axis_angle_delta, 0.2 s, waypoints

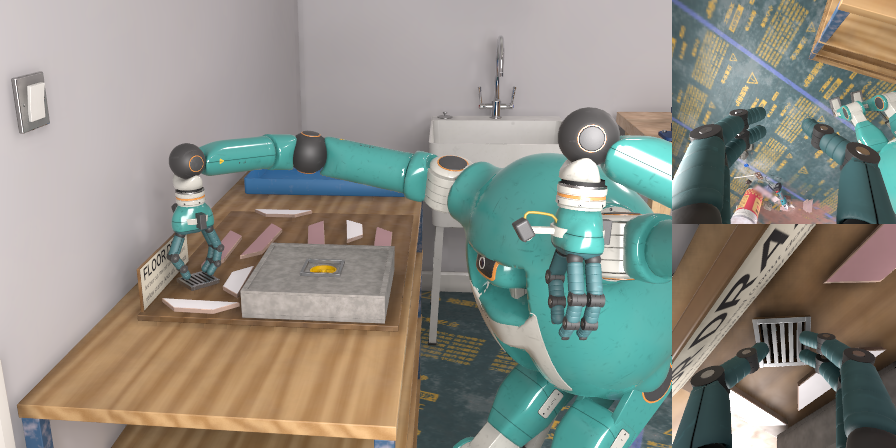R 610 -411 41, -1 0 -100, -98 -20 1, 33, tips 0 -26 145, 12 25 147, -12 25 147. L 368 399 199, 13 8 -99, -38 -92 -12, 39, tips 0 29 145, 12 -28 147, -12 -28 147. Base. Camera 1040 1063 628, -44 -85 -31, -89 46 -2

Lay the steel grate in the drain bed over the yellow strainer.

right position: 0.0 0.1 -0.6; gripper: 3.3; thumb: 0.0 0.0 0.0; index: 0.0 0.0 0.0; middle: 0.0 0.0 0.0
left position: 0.0 0.0 0.0; gripper: 3.9; thumb: 0.0 0.1 0.1; index: 0.0 0.0 -0.1; middle: 0.0 -0.1 0.0
base: 0.0 0.0 0.0
